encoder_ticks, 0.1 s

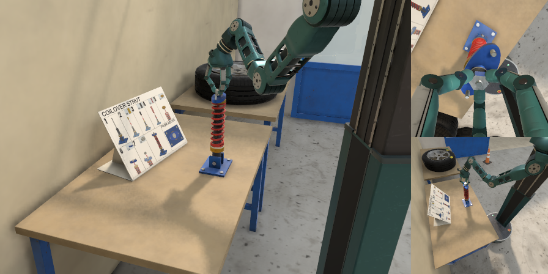R joints 72 38 87 30 -97 140, 291 -475 1048, 0 0 -100, -94 35 0, 21, tips 0 -19 152, 16 9 152, -17 10 152. Torso joints 766. Base. Camera 408 874 1450, -5 -91 -41, -100 4 2
2868,2484,3041,2393,945,3643,21,0,-19,152,16,9,152,-17,10,152,766,0,0,2048

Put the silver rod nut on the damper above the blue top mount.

2836,2454,3099,2227,1017,3877,7,0,-19,152,15,8,151,-15,9,151,766,0,0,2048
